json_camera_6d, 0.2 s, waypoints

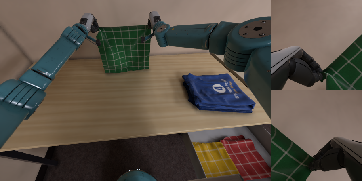R 84 -378 603, -8 -23 97, -5 -97 -24, 0, tips 18 42 126, 22 51 126, 7 43 123. L -224 -356 585, 7 -23 97, -4 97 24, 0, tips 13 -42 123, 19 -54 125, 4 -53 124. Base. Head -6 49. Camera 1328, 0 -66 -75
{"right": {"position": [0.084, -0.378, 0.603], "rotation": [-0.995, 0.072, -0.063, -0.055, -0.970, -0.238], "gripper": 0.000, "thumb": [0.018, 0.042, 0.126], "index": [0.022, 0.051, 0.126], "middle": [0.007, 0.043, 0.123]}, "left": {"position": [-0.224, -0.356, 0.585], "rotation": [0.997, 0.057, -0.054, -0.043, 0.971, 0.235], "gripper": 0.000, "thumb": [0.013, -0.042, 0.123], "index": [0.019, -0.054, 0.125], "middle": [0.004, -0.053, 0.124]}, "base": [0.000, 0.000, 0.000], "head": [-0.100, 0.849]}

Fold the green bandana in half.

{"right": {"position": [0.087, -0.347, 0.606], "rotation": [-0.995, 0.070, -0.065, -0.053, -0.972, -0.229], "gripper": 0.000, "thumb": [0.019, 0.074, 0.111], "index": [0.019, 0.029, 0.115], "middle": [0.005, 0.038, 0.120]}, "left": {"position": [-0.222, -0.325, 0.587], "rotation": [0.997, 0.054, -0.052, -0.040, 0.973, 0.229], "gripper": 0.000, "thumb": [0.018, -0.064, 0.112], "index": [0.020, -0.037, 0.117], "middle": [0.005, -0.046, 0.121]}, "base": [0.000, 0.000, 0.000], "head": [-0.101, 0.849]}
